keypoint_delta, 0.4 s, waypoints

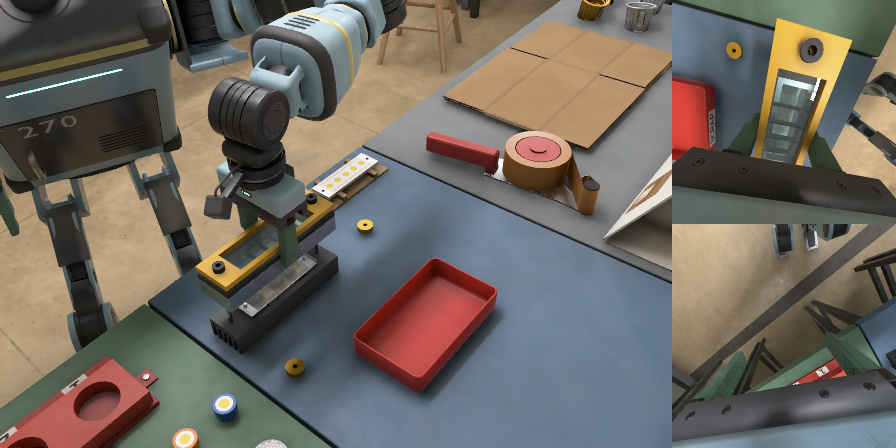R -514 557 633, 0 100 0, 91 0 40, 110. L -120 604 647, 0 100 1, -75 -1 66, 58. Base. Camera 715, -4 66 75, 100 5 0

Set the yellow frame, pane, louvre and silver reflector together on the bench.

R500500500 L495465511507501491493499505
